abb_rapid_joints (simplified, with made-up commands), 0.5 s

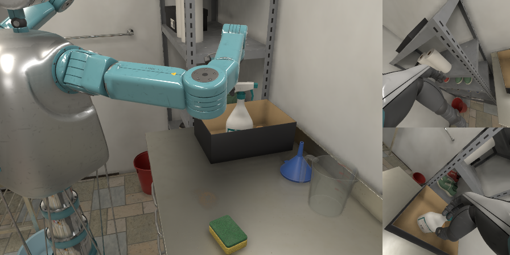R joints 60 82 -44 103 92 -67 -21, 459 -428 278, 8 -14 -99, 80 60 -1, 32, tips 15 23 124, 21 70 125, 4 71 126. L joints 121 -9 -52 49 56 -112 48, 497 -23 573, 0 0 -100, -100 0 0, 96, tips 15 12 123, 21 -106 124, 4 -106 125. Torso joints 425. Camera -421 -840 640, 74 49 -46, 54 -84 -3
T_ROB_R: MoveAbsJ [60.4,81.8,-44.5,102.6,92.3,-66.8,-21.3], v10, fine, tool0;
T_ROB_R: g_MoveTo 32.2;
T_ROB_R: Set_thumb [14.8,23.2,124.1];
T_ROB_R: Set_index [21.0,70.1,125.3];
T_ROB_R: Set_middle [4.0,70.6,125.6];
T_ROB_L: MoveAbsJ [121.4,-8.9,-52.2,48.5,55.7,-111.8,47.8], v10, fine, tool0;
T_ROB_L: g_MoveTo 96.0;
T_ROB_L: Set_thumb [15.2,11.9,123.1];
T_ROB_L: Set_index [21.2,-105.7,124.2];
T_ROB_L: Set_middle [4.1,-106.2,125.3];
Set_torso [424.7];

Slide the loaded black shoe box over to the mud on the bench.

T_ROB_R: MoveAbsJ [47.0,85.0,-49.9,97.7,109.1,-54.8,-43.2], v300, fine, tool0;
T_ROB_R: g_MoveTo 32.3;
T_ROB_R: Set_thumb [14.7,22.9,124.1];
T_ROB_R: Set_index [20.3,70.2,125.2];
T_ROB_R: Set_middle [4.0,70.8,125.6];
T_ROB_L: MoveAbsJ [121.4,-8.8,-52.2,48.7,55.7,-111.9,47.8], v10, fine, tool0;
